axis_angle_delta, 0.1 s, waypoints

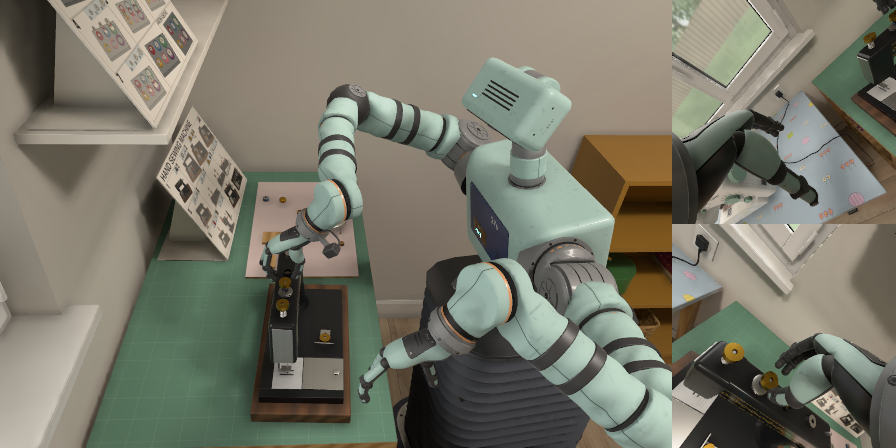R 543 31 270, 0 0 -100, 96 -28 0, 25, tips 8 20 104, 19 57 105, 5 57 104. L 414 364 342, 0 0 -100, -100 0 0, 81, tips 13 10 103, 18 -89 104, 3 -90 105. Base. Camera 604 809 966, -16 -79 -59, -98 18 3

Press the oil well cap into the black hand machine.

right position: 0.1 -2.1 1.6; rotation: 0.61 0.50 0.61 0.6; gripper: 4.8; thumb: 0.3 -1.2 0.1; index: 0.0 1.3 0.1; middle: 0.0 1.3 0.1
left position: 0.0 0.0 0.0; rotation: 0.44 -0.81 -0.38 0.2
base: 0.0 0.0 -0.1
